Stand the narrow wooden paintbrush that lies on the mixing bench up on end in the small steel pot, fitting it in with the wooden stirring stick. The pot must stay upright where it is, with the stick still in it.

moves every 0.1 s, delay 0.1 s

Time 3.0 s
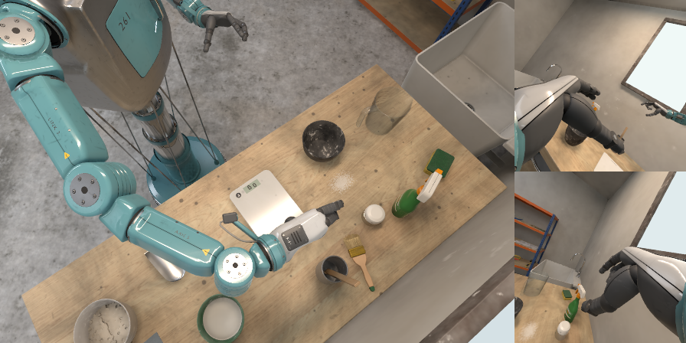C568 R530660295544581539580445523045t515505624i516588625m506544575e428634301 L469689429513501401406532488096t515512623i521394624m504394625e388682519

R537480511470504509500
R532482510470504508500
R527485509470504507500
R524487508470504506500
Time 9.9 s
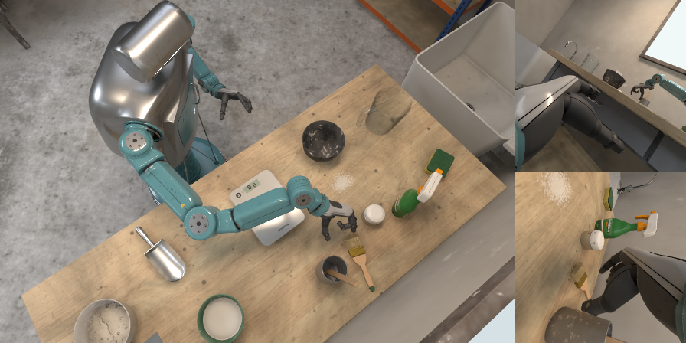C568 R555746299519577439596499530045t515505624i516588625m506544575e456726303 L469789430513501401406532488096t515512623i521394624m504394625e399773525

hold
hold
hold
R507502496
R516504492
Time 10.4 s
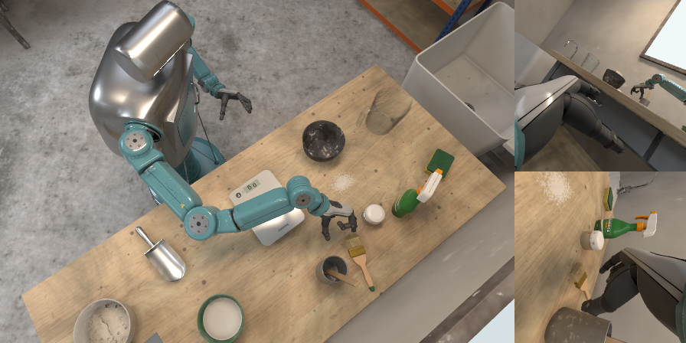C568 R556746299519577439596500530045t515505624i516588625m506544575e457726304 L469789430513501401406532488096t515512623i521394624m504394625e399773525

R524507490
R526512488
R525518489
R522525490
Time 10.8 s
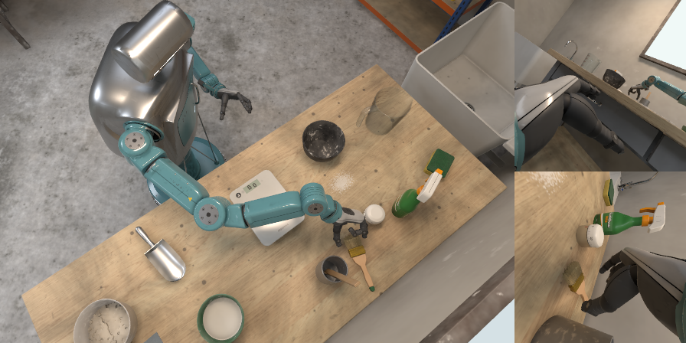C568 R566751294519577439596500529045t515505624i516588625m506544575e464725312 L469789430513501401406532488096t515512623i521394624m504394625e399773525

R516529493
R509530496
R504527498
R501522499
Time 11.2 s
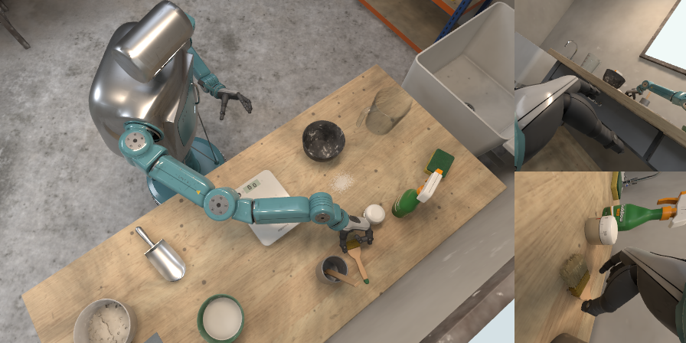C568 R571763292519577439596500530045t515505624i516588625m506544575e468729318 L469789430513501401406532488096t515512623i521394624m504394625e399773525

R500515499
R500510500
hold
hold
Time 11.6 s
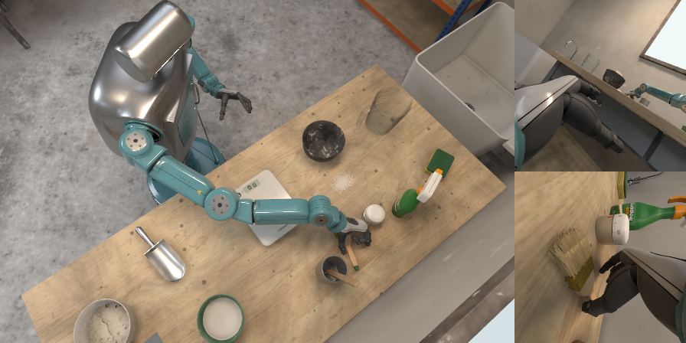C568 R571767292519576438596499530046t514505624i515588625m506544575e468731318 L469789430513501401406532488096t515512623i521394624m504394625e399773525

L500500499
Ri500501500
Rt502501500
R500499499t503501500
R500490500
R498479504
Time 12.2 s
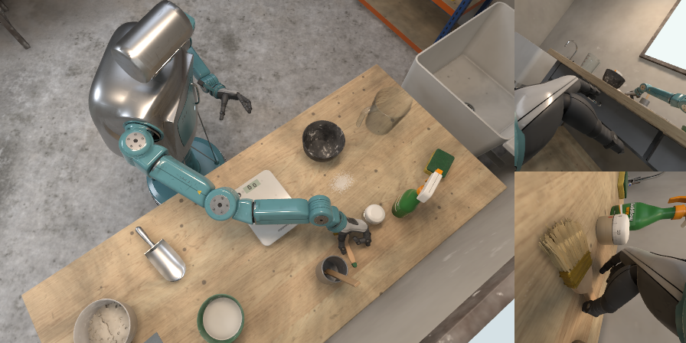C568 R571765292519577439596500530046t516505624i515588625m506544575e468730318 L469789429513501401406532488096t515512623i521394624m504394625e399773525

R493472512501500501500t500500501
R487476521502500501500t499500500
R482487530503500501500
R478501533503500501500
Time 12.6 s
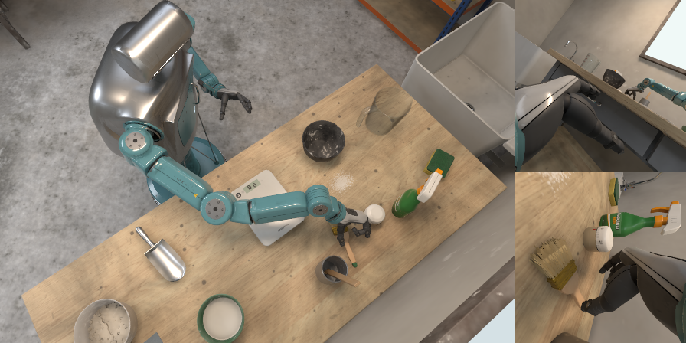C568 R566756301519578441595500530046t515505624i515589625m506544575e464728313 L469789429513501401406532488096t515512623i521394624m504394625e399773525

R479511533502500501500e489518490
R484519523502500501500e492525498
R492523509e495523501
R498521499e497515502
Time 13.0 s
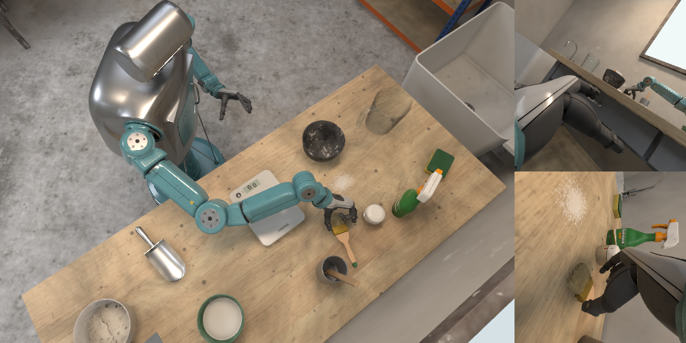C568 R559764310518580443595500530046t515505624i515589625m506544575e460737310 L469789429513501401406532488096t515512623i521394624m504394625e399773525

R500516497
R501508498
R500503499
hold
